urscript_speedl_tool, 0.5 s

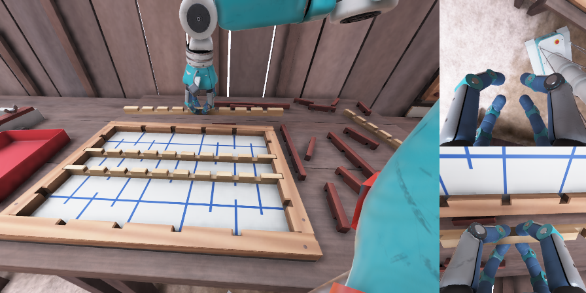R -53 199 436, -6 98 19, -66 -18 73, 14, tips 0 -13 122, 14 0 122, 0 14 122, -14 0 121. L -435 51 -65, 1 100 -1, 39 0 92, 31, tips 0 22 123, 22 0 123, 0 -22 123, -22 0 123. Base. Head -43 38. Camera 277, 0 61 79, 100 0 0

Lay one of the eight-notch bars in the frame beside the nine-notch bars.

speedl(in_tool([0.149, -0.057, 0.003, 0.00, -0.01, 0.00]), a=5) # right
rq_move(255) # right
set_thumb([0.000, 0.000, 0.000]) # right
set_index([0.000, 0.000, 0.000]) # right
set_middle([0.000, 0.000, 0.000]) # right
set_ring([0.000, 0.000, 0.000]) # right
speedl(in_tool([0.000, 0.000, 0.000, 0.00, 0.00, 0.00]), a=5) # left
rq_move(192) # left
set_thumb([0.000, 0.000, 0.000]) # left
set_index([0.000, 0.000, 0.000]) # left
set_middle([0.000, 0.000, 0.000]) # left
set_ring([0.000, 0.000, 0.000]) # left
set_base([0.000, 0.000, 0.000])
set_head([0.00, 0.00])
